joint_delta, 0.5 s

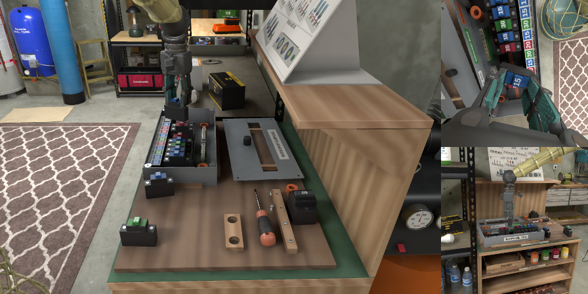R joints 133 4 39 89 -36 -58 8, 769 60 183, -1 0 -100, -63 78 1, 41. Torso joints 643. Camera 471 -845 558, 38 77 -50, 90 -44 1

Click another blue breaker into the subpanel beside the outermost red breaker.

R419459557386456449274489
